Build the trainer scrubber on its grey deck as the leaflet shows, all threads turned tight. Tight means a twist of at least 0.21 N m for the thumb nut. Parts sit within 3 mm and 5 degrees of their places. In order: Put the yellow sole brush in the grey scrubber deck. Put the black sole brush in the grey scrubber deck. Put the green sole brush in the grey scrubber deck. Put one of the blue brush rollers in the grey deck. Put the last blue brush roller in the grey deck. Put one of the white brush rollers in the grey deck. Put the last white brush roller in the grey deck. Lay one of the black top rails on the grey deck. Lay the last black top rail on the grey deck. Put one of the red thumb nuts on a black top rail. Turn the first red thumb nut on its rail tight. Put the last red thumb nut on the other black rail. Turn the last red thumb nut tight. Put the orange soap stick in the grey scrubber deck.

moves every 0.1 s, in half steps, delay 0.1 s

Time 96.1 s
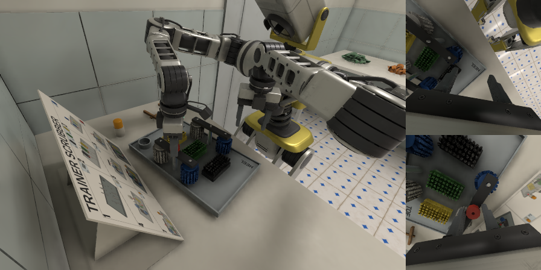C538 R487604361500600500515500401038e467541430 L544592380500600500599500483068e562537310

R500500500500388500500
R500500500500386500500e499504502
R500500500500386500500
R500500500500394500500
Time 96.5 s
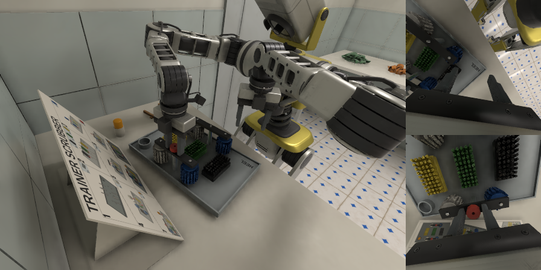C538 R487604361500600500585500447038e467544430 L544592380500600500599500483068e562538310

R500500500500434500500
hold
hold
R500500500500500500500
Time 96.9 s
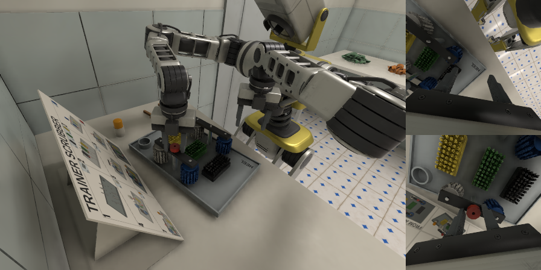C538 R487604361500600500600500495038e466545430 L544592380500600500599500483068e562538310

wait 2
R500500500500530500462
R500500500500562500500
R500500500500588500500
R500500500500606500500e503486499
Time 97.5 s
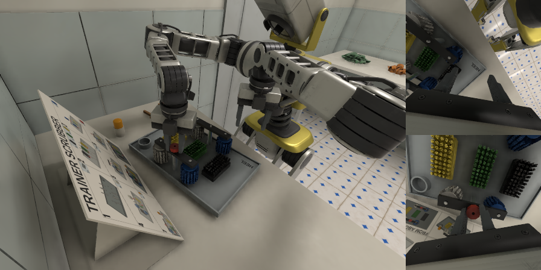C538 R487604361500600500596500473027e466545430 L544592380500600500599500483068e562538310

R500500500500616500500
R500500500500618500500
R500500500500618500500
R500500500500618500500e504482500
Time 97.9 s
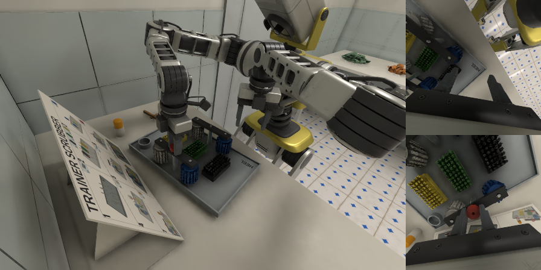C538 R487604361500600500543500410027e467542430 L544592380500600500599500483068e562538310

R500500500500618500500
R500500500500618500500
R500500500500616500500
R500500500500616500500
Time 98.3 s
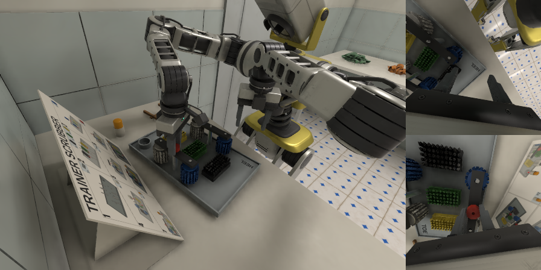C538 R487604361500600500456500410027e468539430 L544592380500600500599500483068e562538310

R500500500500618500500e505484498
R500500500500618500500
R500500500500618500500
R500500500500618500500e508480497
